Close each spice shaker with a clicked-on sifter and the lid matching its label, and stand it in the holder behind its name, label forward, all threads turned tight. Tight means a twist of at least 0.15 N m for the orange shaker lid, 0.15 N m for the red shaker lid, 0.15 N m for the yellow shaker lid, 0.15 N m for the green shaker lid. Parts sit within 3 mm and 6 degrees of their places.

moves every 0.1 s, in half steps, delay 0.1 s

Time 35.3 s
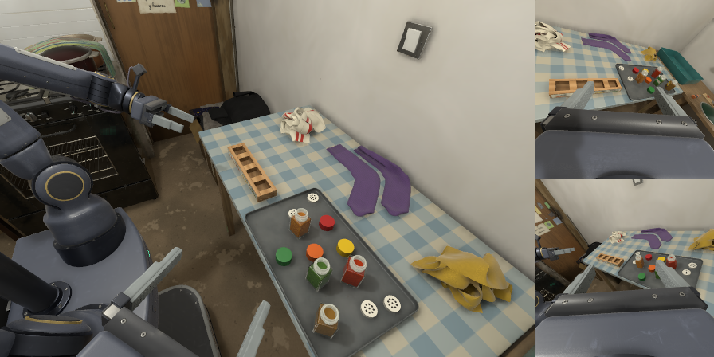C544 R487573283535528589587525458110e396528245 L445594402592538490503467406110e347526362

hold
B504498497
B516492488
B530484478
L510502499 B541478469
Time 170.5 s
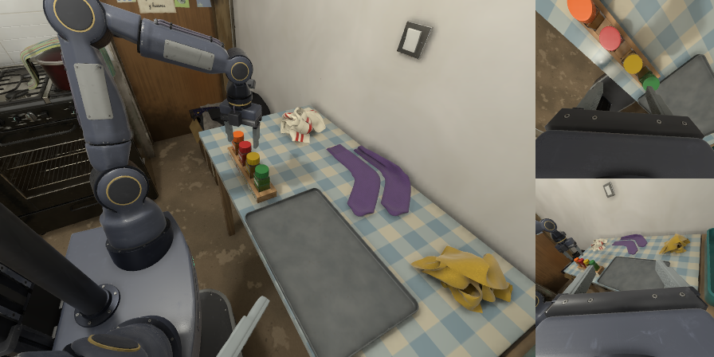C544 R513573268547528584581525447110e416528242 L482615408500600500592500461077e411528389

hold
hold
hold
hold
hold
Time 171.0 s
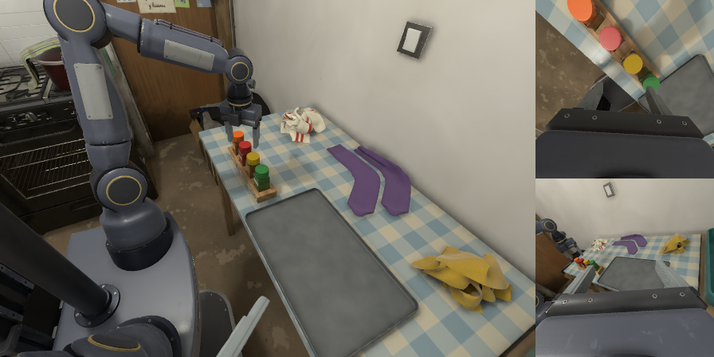C544 R513573268547528584581525447110e416528242 L482615408500600500592500461077e411528389

done
